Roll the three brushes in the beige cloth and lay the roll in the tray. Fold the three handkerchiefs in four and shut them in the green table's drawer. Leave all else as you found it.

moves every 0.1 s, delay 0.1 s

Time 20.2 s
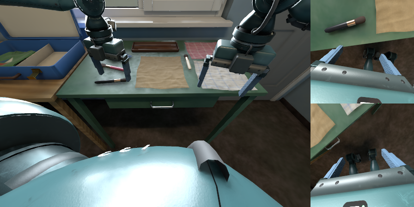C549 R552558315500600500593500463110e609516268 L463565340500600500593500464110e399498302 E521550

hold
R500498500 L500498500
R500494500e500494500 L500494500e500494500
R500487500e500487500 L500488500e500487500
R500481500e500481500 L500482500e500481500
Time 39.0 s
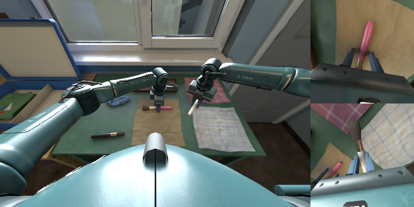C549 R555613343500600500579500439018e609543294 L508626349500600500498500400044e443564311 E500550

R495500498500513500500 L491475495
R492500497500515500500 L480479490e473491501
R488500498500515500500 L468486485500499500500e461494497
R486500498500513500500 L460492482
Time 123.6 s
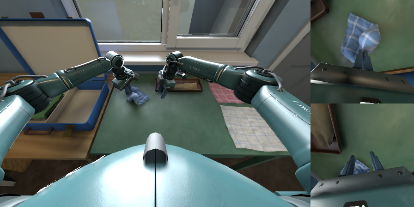C549 R509615366474597500526507404044e573554311 L467615369514598512446517417005e410557305 E500550

R481504500498508506500 L497502498495484495500
R481504501497509506500 L496502498495484495500
R480504501497509506500 L496503498495484495500
R479504500497509506500 L497503498495485495500
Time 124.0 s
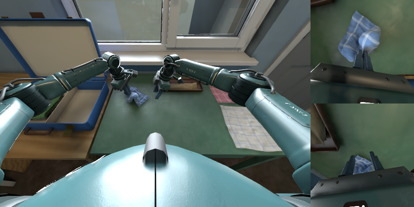C549 R501617367466594500513505401044e569556311 L465616368518598508468514406005e409559304 E500550

R478505500497509506500 L496503498495485495500
R479505500496509506500 L496502499495486495500
R484504500497507504500 L497501499496490496500
R490502501498504503500 L498501499497494498500
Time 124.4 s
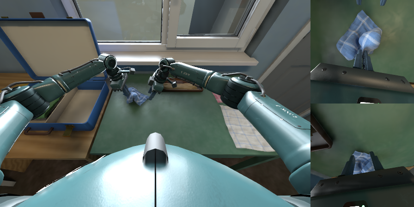C549 R493618367459591500500500400044e564559311 L464617368524597505487508401004e407560303 E500550

R495500501 L499501499499497499500
R498500500 L500500500
hold
hold
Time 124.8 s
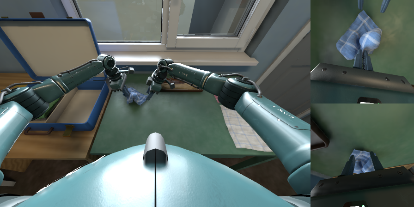C549 R491619367458591500499500400044e563559311 L463617368524597505490508401004e407561302 E500550

hold
R499501501
R497502503
R493504505
R491506507
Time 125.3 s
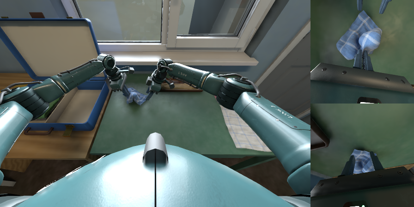C549 R490619368458591500499500400044e561560311 L463617368524597505490508401004e407560303 E500550

R491509507
R492512506
R494513504
R496513503
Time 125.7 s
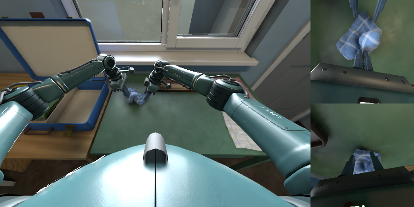C549 R487624370458591500499500400044e553561310 L463617368524597505490508401004e407560303 E500550

R498510502
R499507501
hold
hold
